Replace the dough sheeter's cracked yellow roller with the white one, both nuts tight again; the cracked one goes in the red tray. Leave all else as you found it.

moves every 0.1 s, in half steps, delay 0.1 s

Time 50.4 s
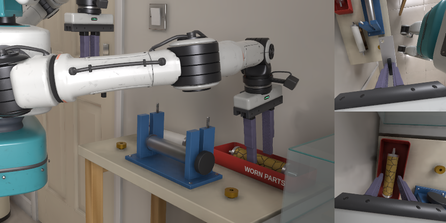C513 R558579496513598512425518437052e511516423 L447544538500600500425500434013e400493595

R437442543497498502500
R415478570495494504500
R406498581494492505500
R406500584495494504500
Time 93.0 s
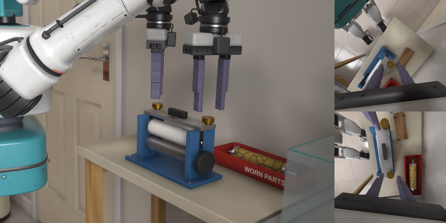C513 R525547483500600500587500549048e495481413 L493547519500600500503500600048e439496570

R480444415500450500500 L412444489500450500500e443440518
R479460406500450500500 L405460487500450500500e445458524
R479468410498456501500 L410468488501456502500e450468520
R484480429498468501500 L430478493500468503500e461476515
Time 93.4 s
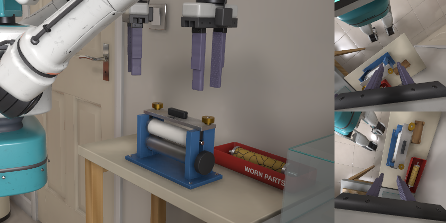C513 R521535465500600501565499576048e491482394 L474535517501600500468500595048e427485574

R489488453498478501500 L452486496500478503500
R496494478497488500500 L476492498500488503500
R500498493 L492498499
L500502500500500500500
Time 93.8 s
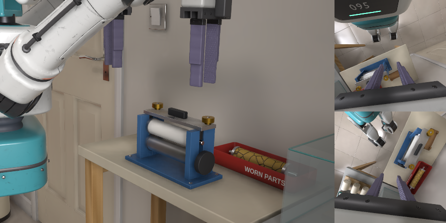C513 R518532456500600500553499585048e490483389 L465532516500600500455500589048e423483576

hold
L500500500
hold
hold
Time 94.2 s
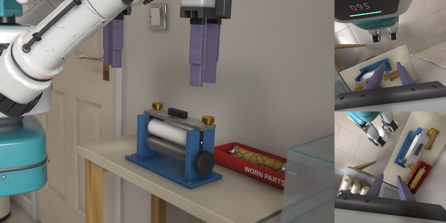C513 R518532456500600500553500585048e490483389 L465532516500600500455500589048e423483576

hold
hold
hold
hold
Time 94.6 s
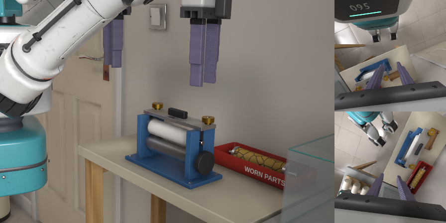C513 R518532456500600500553500585048e490483389 L465532516500600500455500589048e423483576

hold
hold
hold
hold
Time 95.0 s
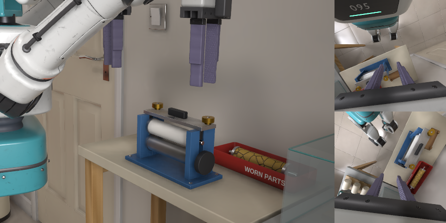C513 R518532456500600500553500585048e490483389 L465532516500600500455500589048e423483576

done
